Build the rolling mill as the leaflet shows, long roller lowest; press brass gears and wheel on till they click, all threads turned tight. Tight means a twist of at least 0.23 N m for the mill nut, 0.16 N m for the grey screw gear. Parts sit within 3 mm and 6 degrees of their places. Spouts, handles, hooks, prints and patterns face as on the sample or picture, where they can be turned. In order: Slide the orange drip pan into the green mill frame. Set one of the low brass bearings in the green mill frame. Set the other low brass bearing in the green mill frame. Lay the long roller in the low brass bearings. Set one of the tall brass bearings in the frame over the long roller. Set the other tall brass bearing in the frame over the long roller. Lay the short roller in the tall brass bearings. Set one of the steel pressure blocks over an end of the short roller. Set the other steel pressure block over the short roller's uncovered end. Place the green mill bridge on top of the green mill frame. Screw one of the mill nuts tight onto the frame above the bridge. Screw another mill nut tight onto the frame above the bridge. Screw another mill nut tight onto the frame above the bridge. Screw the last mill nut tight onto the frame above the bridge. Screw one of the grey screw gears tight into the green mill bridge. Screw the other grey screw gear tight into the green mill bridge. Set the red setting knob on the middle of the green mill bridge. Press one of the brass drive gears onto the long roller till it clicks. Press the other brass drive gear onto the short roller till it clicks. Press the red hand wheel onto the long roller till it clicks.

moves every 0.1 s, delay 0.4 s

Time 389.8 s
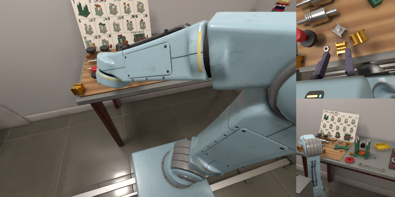C550 R470579346486571569598499520041e543514271

R499510500
R498509499
R498507499500500500460
hold
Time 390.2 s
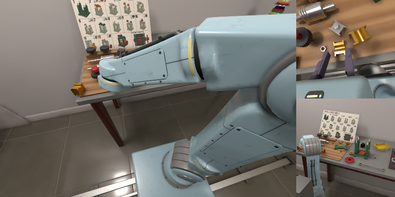C550 R471585346486571569598500520041e541514272

hold
hold
hold
hold
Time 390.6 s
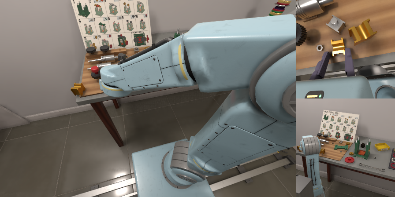C550 R470589346486571569598500520040e539514273

R500499500
R500495500
R500489500500501500500
R500480500499503502500
